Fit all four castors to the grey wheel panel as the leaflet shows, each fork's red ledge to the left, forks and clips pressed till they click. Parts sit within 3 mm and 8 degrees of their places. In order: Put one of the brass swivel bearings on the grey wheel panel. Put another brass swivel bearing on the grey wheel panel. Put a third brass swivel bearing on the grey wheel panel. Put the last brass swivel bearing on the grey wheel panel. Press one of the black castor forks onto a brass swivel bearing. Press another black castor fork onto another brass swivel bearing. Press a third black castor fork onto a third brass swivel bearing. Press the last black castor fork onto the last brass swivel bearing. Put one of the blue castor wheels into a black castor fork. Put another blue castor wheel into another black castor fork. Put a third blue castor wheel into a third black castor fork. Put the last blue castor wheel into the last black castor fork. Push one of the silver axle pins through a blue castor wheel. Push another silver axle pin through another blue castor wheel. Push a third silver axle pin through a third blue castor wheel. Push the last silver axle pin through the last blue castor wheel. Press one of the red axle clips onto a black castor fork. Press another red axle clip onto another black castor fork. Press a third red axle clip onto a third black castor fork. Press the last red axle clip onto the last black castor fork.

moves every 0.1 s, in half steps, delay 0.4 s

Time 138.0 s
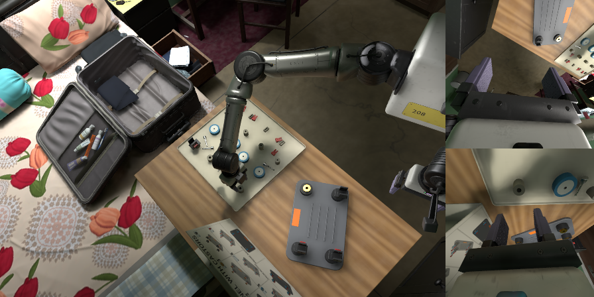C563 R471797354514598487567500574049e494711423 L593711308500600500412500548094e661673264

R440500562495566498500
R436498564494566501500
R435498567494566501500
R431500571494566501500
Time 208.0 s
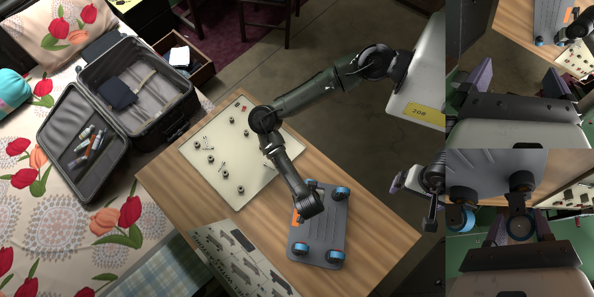C563 R542803348515577562403500524049e503741390 L593711309500600500412500548094e661673264

R500512500
R500510500
R500510500
R500512500
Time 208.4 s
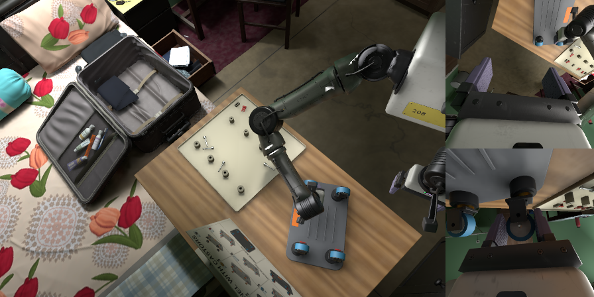C563 R542806348515577562403500524049e503742390 L593711308500600500412500548094e661673264

R500512500
R500512500
R500510500
hold
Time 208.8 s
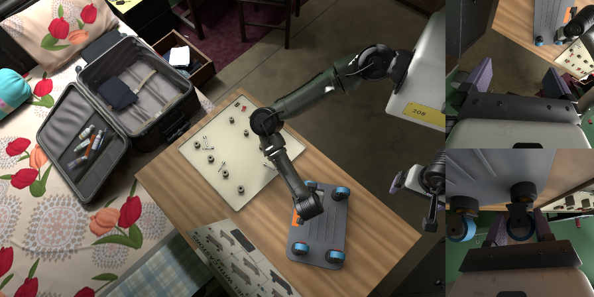C563 R542808348515577562403500524049e504743389 L593711308500600500412500548094e661673264

hold
R500500500
hold
hold
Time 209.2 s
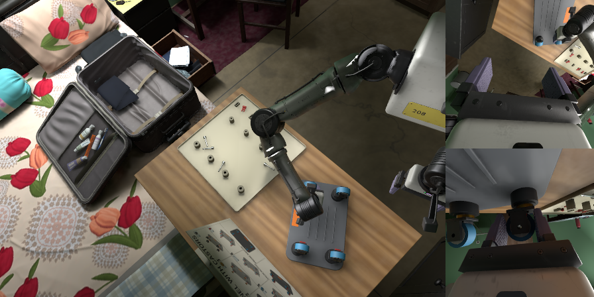C563 R542810348515577562403500524049e505744389 L593711308500600500412500548094e661673264

hold
R500500500500500500512
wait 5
R500498500
R500488500
R499472498
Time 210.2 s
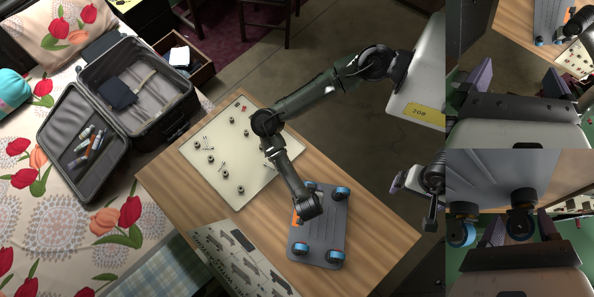C563 R542810348515577562403500524061e505744389 L593711308500600500412500548094e661673264

R497446499
R489428505498504501469e477458516
R461428524495512503500e466442549
R431440544492520502500e465436581
R413462558490528503500
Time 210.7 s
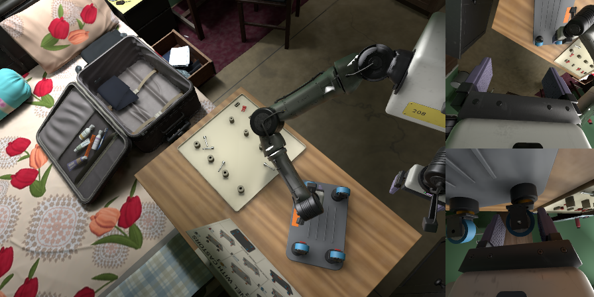C563 R542806348515577562403500524061e503742390 L593711308500600500412500548094e661673264

R406478559487532505500
R405490560486534507500
R402496559487536509500
R400500560488538511500
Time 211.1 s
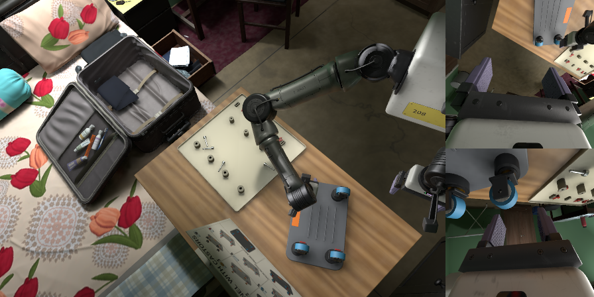C563 R531792355521580556406500535051e496729405 L593711308500600500412500548094e661673264

R400502560486540512500
R400502560487542514500
R398500561488542515500
R398502559488542515500
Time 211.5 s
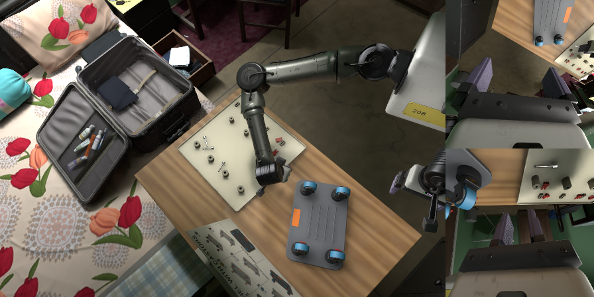C563 R513790366528586543417500555030e495720422 L593711308500600500412500548094e661673264

R398502559488542517500
R398506561491540518500
R398510561493540517500
R400522560493538517500
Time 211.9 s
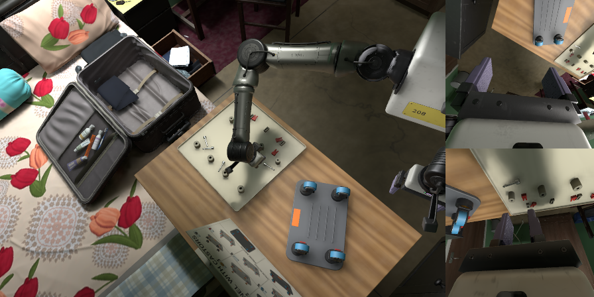C563 R488790380530593522441500581030e498709440 L593711308500600500412500548094e661673264

R404534558496536518500
R413554553497534517500
R425572543498530514500
R448580531499522512500
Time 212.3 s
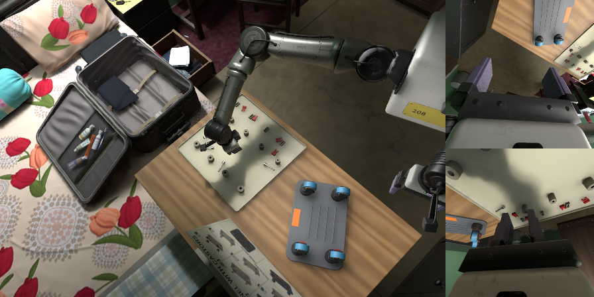C563 R465792393523597508468500595030e500706444 L593711308500600500412500548094e661673264

R472576516500516509500
R489558505501510506500e494532471
R497538499
R499516498501502502500
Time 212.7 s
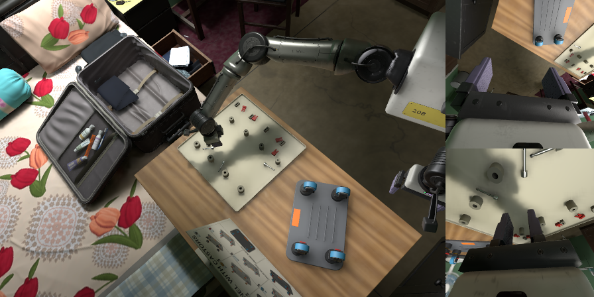C563 R449802403514599501490500599030e499711441 L593711309500600500412500548094e661673264

hold
hold
hold
hold
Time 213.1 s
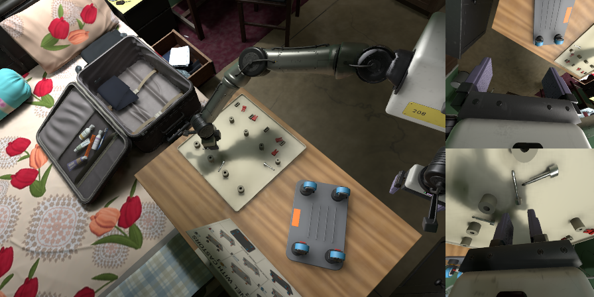C563 R444814405510600500498500600030e498719434 L593711308500600500412500548094e661673264

R500504500
R499510503500498500500
R500518504500496500500
R500524504500494500500
R501528502498494501500
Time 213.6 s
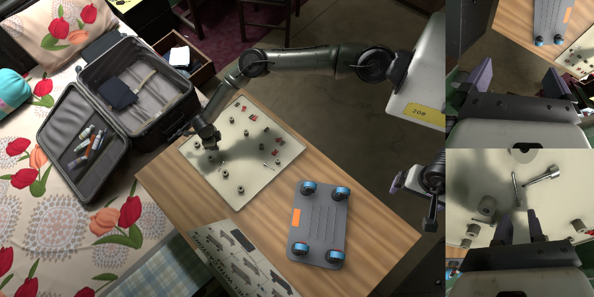C563 R445815405509600501499500600030e498719435 L593711308500600500412500548094e661673264

R500528500
R501520502500498500500
R500512500
hold
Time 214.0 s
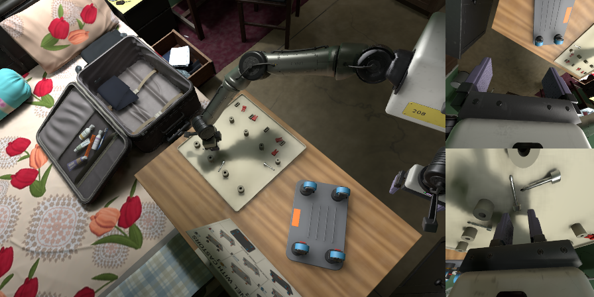C563 R445818406510600501496499600030e498721433 L593711308500600500412500548094e661673264

hold
R500500500500500500470
hold
R500500500
